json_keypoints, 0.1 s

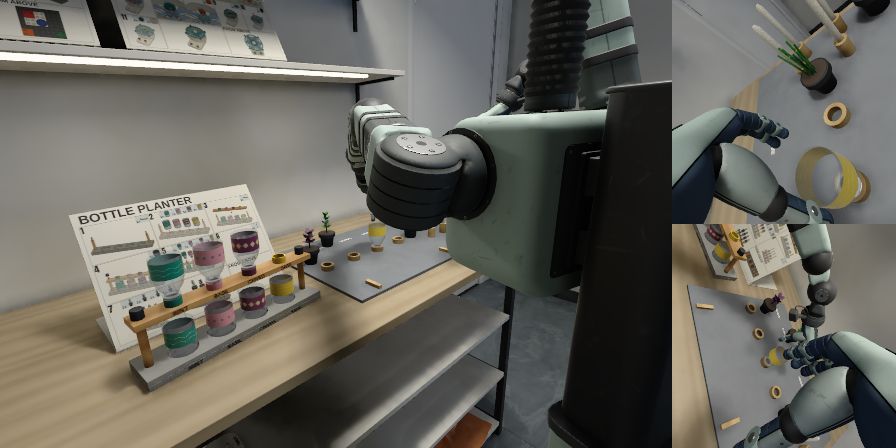R 388 -237 1132, 1 0 -100, 64 76 1, 81, tips 13 -10 103, 18 89 104, 3 90 105, -11 90 102. L 652 -73 932, 0 0 -100, -71 70 0, 74, tips 13 4 105, 20 -82 105, 5 -82 105, -8 -34 55. Base. Camera -284 471 1218, 88 -38 -28, -41 -91 -5
{"right": {"points": [387.4, -237.3, 1252.3, 355.9, -275.4, 1132.0, 420.8, -198.5, 1132.7], "thumb": [12.5, -10.4, 103.3], "index": [17.7, 89.0, 104.3], "middle": [3.3, 89.6, 105.3], "ring": [-10.5, 89.9, 102.2]}, "left": {"points": [652.0, -73.0, 1051.7, 618.4, -39.6, 931.9, 685.3, -105.5, 931.6], "thumb": [12.6, 4.1, 104.6], "index": [19.6, -82.3, 105.3], "middle": [5.3, -82.3, 105.3], "ring": [-8.2, -34.0, 55.5]}, "base": [0.0, 0.0, 0.000]}

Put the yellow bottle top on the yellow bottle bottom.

{"right": {"points": [387.6, -237.4, 1252.3, 356.0, -275.6, 1131.9, 420.9, -198.7, 1132.6]}, "left": {"points": [652.3, -73.4, 1042.3, 620.7, -41.9, 922.5, 683.6, -103.8, 922.2], "thumb": [12.6, 1.1, 104.6], "index": [19.6, -78.3, 105.3], "middle": [5.3, -78.3, 105.3], "ring": [-8.2, -34.0, 55.6]}}
